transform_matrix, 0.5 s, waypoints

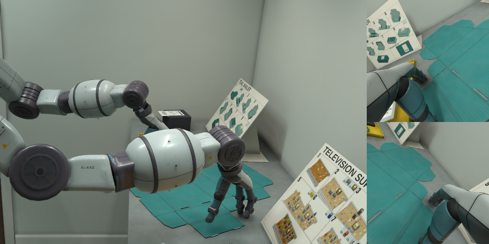R 882 -214 853, -16 -6 -98, 89 41 -17, 119, tips 21 -14 152, 30 130 154, 6 130 155. L 746 225 852, -17 -2 -99, -97 -16 17, 119, tips 21 14 152, 30 -130 154, 6 -130 154. Base. Camera 461 -1100 1439, 27 91 -31, 96 -26 8
right matrix: -0.416 0.895 -0.162 0.882 0.909 0.411 -0.062 -0.214 0.011 -0.173 -0.985 0.853; gripper: 0.119; thumb: 0.021 -0.014 0.152; index: 0.030 0.130 0.154; middle: 0.006 0.130 0.155
left matrix: 0.157 -0.973 -0.167 0.746 -0.988 -0.156 -0.021 0.225 -0.006 0.169 -0.986 0.852; gripper: 0.119; thumb: 0.021 0.014 0.152; index: 0.030 -0.130 0.154; middle: 0.006 -0.130 0.154
base: 0.000 0.000 0.000

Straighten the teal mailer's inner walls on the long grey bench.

right matrix: -0.330 0.927 -0.180 0.834 0.944 0.328 -0.046 -0.216 0.017 -0.185 -0.983 0.851
left matrix: -0.034 -0.984 -0.175 0.724 -0.999 0.033 0.008 0.218 -0.002 0.175 -0.984 0.850
